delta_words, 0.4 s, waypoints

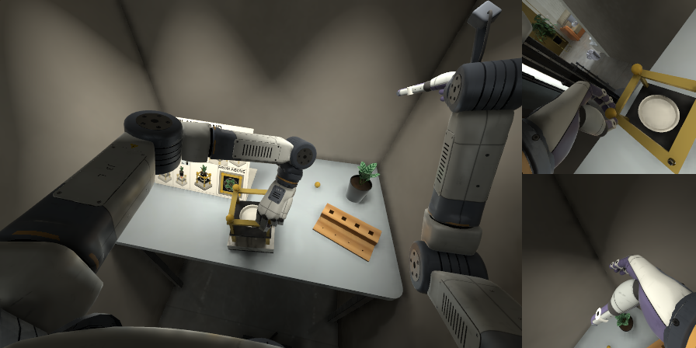R 386 248 486, -19 57 80, 97 0 24, 96, tips 15 -12 123, 21 106 124, 4 106 125, -13 107 122, -28 104 102. L 23 562 320, 1 100 0, 56 -1 83, 17, tips 15 -31 124, 24 -63 125, 6 -63 125, -10 -43 56, -22 -42 51. Base. Camera 1569, 0 75 66, 100 0 0

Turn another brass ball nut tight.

R right 0 tipaway 0t500500500i500500500r500500500 L up 1 near 1 cw 40 tipleft 1 close 15t499493498i499503499m500505498r500500500l501501501 B499500500
